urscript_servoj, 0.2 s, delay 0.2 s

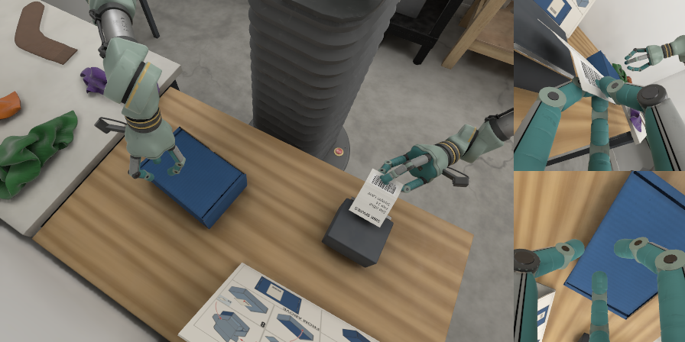R joints 81 13 -89 71 -137 97 32, 621 -50 155, 20 -1 -98, -98 3 -20, 35, tips 0 -26 147, 22 13 147, -22 13 146. L joints -23 79 -47 106 -101 -71 8, 329 374 123, 87 -50 0, 0 0 100, 0, tips 0 8 146, 4 -4 146, -7 -3 146. Torso joints 419. Base. Camera 711 298 731, -33 -26 -90, -60 80 -1
servoj([1.4170, 0.2302, -1.5468, 1.2413, -2.3997, 1.6885, 0.5511]) # right
rq_move(191) # right
set_thumb([0.000, -0.026, 0.147]) # right
set_index([0.022, 0.013, 0.147]) # right
set_middle([-0.022, 0.013, 0.146]) # right
servoj([-0.4096, 1.3866, -0.8158, 1.8424, -1.7569, -1.2317, 0.1464]) # left
rq_move(255) # left
set_thumb([0.000, 0.008, 0.146]) # left
set_index([0.004, -0.004, 0.146]) # left
set_middle([-0.007, -0.003, 0.146]) # left
set_torso([0.419])
set_base([0.000, 0.000, 0.0000])

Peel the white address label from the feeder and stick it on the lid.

set_thumb([0.000, -0.025, 0.147]) # right
set_index([0.023, 0.013, 0.147]) # right
set_middle([-0.022, 0.013, 0.147]) # right
servoj([-0.2643, 1.2932, -0.8106, 2.0029, -1.8107, -0.9216, -0.0876]) # left
rq_move(251) # left
set_thumb([0.000, -0.005, 0.139]) # left
set_index([-0.011, 0.006, 0.135]) # left
set_middle([0.009, 0.005, 0.135]) # left
